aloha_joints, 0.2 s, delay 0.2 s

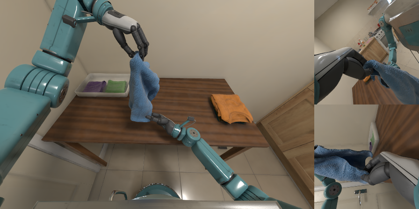R joints 13 15 -33 96 121 -36 34, 419 44 966, -14 81 58, 78 45 -44, 0, tips 16 40 123, 21 55 124, 4 56 123. L joints 89 14 -34 62 108 -105 -52, 503 63 1192, -12 -32 -94, 32 88 -34, 0, tips 20 -42 123, 20 -61 125, 4 -55 124. Torso joints 300. Base. Head 0 49. Camera 149 0 1353, 66 0 -75, 0 -100 0
[1.548, 0.248, -0.586, 1.083, 1.888, -1.837, -0.910, 0.00, 0.020, -0.042, 0.123, 0.020, -0.061, 0.125, 0.004, -0.055, 0.124, 0.225, 0.257, -0.580, 1.676, 2.117, -0.623, 0.588, 0.00, 0.016, 0.040, 0.123, 0.021, 0.055, 0.124, 0.004, 0.056, 0.123, 0.300, 0.000, 0.000, 0.000, -0.001, 0.849]

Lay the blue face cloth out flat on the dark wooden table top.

[1.442, 0.319, -0.575, 1.278, 1.842, -1.725, -0.793, 0.00, 0.017, -0.054, 0.117, 0.020, -0.047, 0.120, 0.004, -0.052, 0.122, 0.343, 0.354, -0.566, 1.658, 2.105, -0.721, 0.540, 0.00, 0.017, 0.054, 0.117, 0.020, 0.045, 0.120, 0.004, 0.053, 0.122, 0.300, 0.000, 0.000, 0.000, 0.001, 0.850]
